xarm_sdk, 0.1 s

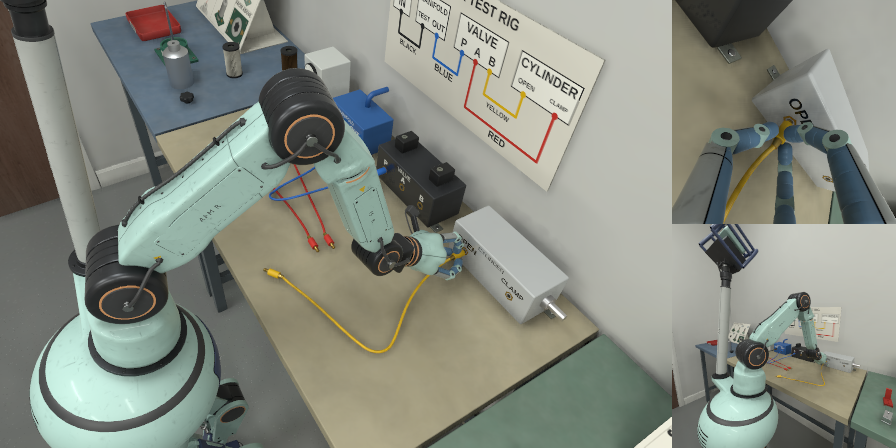R 612 -45 54, 85 6 -52, 32 -85 42, 13, tips 0 -16 145, 8 4 142, -16 11 146. Base. Camera 45 -589 924, 31 61 -73, 90 -43 2
arm.set_servo_cartesian([611.6, -44.7, 54.0, 141.1, -47.8, 51.8])
arm.set_gripper_position(80)
arm.move_thumb(0.0, -15.8, 145.0)
arm.move_index(7.6, 4.3, 141.9)
arm.move_middle(-16.1, 10.9, 146.0)
base.move(0.0, 0.0, 0.0)

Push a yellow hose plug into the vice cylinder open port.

arm.set_servo_cartesian([599.5, -47.5, 46.2, 133.8, -51.6, 58.3])
arm.set_gripper_position(78)
arm.move_thumb(0.0, -15.2, 144.8)
arm.move_index(7.2, 4.2, 141.8)
arm.move_middle(-15.4, 10.0, 145.8)
